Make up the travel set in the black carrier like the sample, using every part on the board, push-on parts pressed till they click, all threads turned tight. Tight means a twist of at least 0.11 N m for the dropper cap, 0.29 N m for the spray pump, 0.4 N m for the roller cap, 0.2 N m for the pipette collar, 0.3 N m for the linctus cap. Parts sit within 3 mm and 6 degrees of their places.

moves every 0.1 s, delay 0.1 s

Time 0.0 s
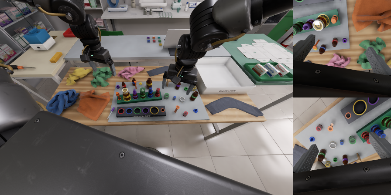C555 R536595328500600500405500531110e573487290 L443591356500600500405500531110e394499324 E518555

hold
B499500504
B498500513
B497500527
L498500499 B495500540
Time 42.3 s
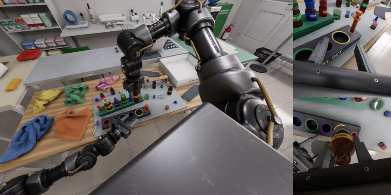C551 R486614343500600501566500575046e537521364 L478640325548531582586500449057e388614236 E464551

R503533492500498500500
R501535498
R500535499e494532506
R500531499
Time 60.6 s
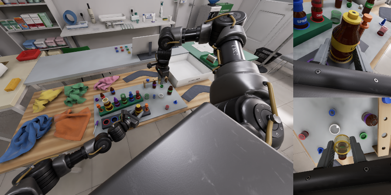C551 R523620384501600500461500592033e578532363 L488645341548531582586500449046e401616248 E464551

R458501450499457500500e466491506
R458501450499457500500
R458500451499457500500
R459500451499458500500
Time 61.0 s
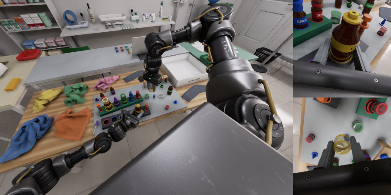C551 R505620361501600500411500546033e560528366 L488645341548531582586500449046e401616249 E464551

R460500452499458501500
R463500456499462501500
R469502462500467500500
R479508475500478500500e466500497
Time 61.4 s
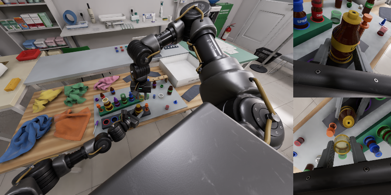C551 R491620345500600500400500498033e545526366 L488645341548531582586500449046e401616249 E464551

R489512487500489500500
R496509496
R500504499
R500500500500500501500
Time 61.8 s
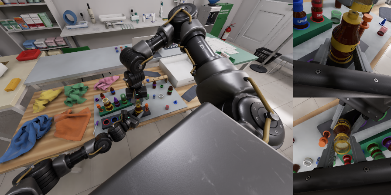C551 R487624339500600500401500483033e534528365 L488646341548531582586500449046e401616248 E464551

hold
hold
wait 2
R501502500
R501505500
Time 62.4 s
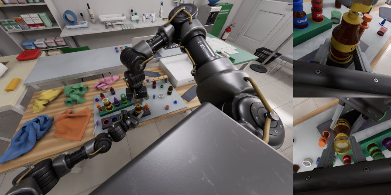C551 R487625339500600500401500483033e535528365 L488646341548531582586500449046e401616248 E464551

R500507500
R500506500
R500506500
R500506500
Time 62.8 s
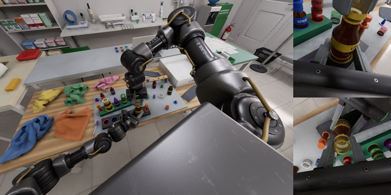C551 R487627339500600500401500483033e534530366 L488646341549531582586500449046e401616248 E464551

R500506500
R500506500
R500506499
R500500500
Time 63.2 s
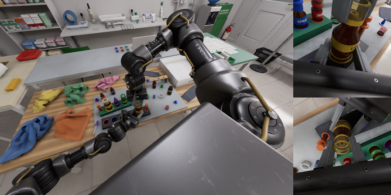C551 R487629340500600500401500483033e534532366 L488646341548531582586500449046e401616248 E464551

hold
hold
hold
hold
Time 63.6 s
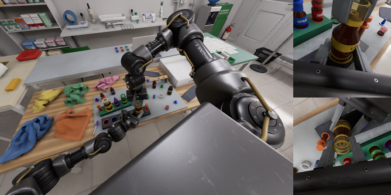C551 R487629340500600500401500483033e534532366 L488646341548531582586500449046e401616248 E464551

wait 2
R500501500
R500502500
R500503500
R500503500
R500503500
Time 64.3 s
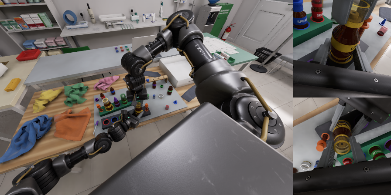C551 R487630340500600500401500483033e534533366 L488646341548531582586500449046e401616248 E464551

R500503500500500500500
R499503500
hold
hold
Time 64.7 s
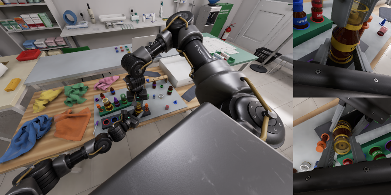C551 R487631340500600500401500483033e533533366 L488646341548531582586500449046e401616248 E464551

hold
R500503500
hold
R500502500
R499502499
R499503500
hold
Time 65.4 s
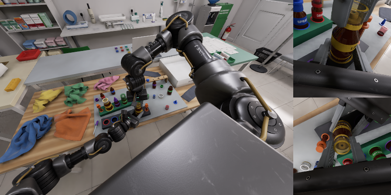C551 R487630340500600500401500483033e533533366 L488646341549531582586500449046e401616248 E464551

R498502501
R499502501
R500503502
hold
R501503501
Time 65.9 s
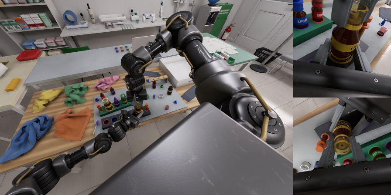C551 R487630340500600500402500483033e534533366 L488646341548531582586500449046e401616249 E464551

hold
R501502500
R502502500
R502503500
R501503499
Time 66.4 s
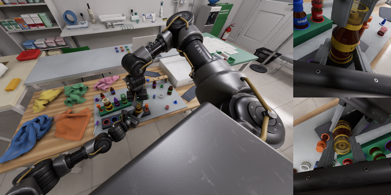C551 R487630340499600500401499483033e534533366 L488646341548531582586500449046e402616249 E464551

R501503498
R500503498
hold
R499503498
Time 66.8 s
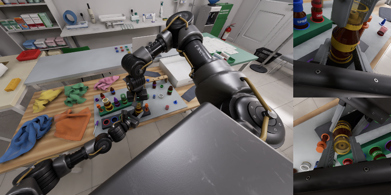C551 R487630339500600500401500483033e534533366 L488646341548531582586500449046e402617248 E464551

R498503499
hold
R498502499
R497503500
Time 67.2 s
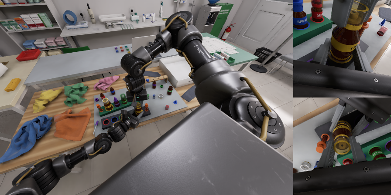C551 R487630339500600500401500483033e533533366 L488646341549530582586500449046e401616248 E464551

R497503501
R497502501
R497503502
R498503502
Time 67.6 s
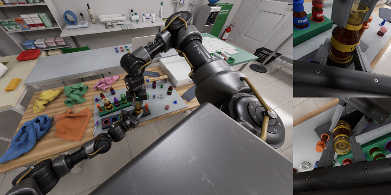C551 R486630340501600500402501483033e533533366 L488646341548531582586499449046e401616248 E464551

R499502503
hold
R500503503
R501503503
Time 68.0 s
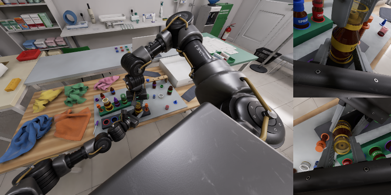C551 R487630340500600499402500483033e534533366 L488646341548531582586499450046e401616249 E464551

R502502503
R503503502
R503503502
R504503501
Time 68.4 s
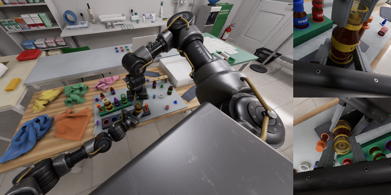C551 R487630340499600499402499483033e535533367 L488646342548532582586500449046e402616249 E464551

hold
R504503500
R504503499
hold
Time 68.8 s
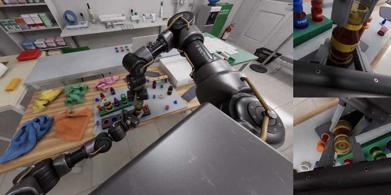C551 R488630340499600500401499483033e535533367 L488646341548532582586501449046e402616249 E464551

R503503498
R503503497
hold
R502503496
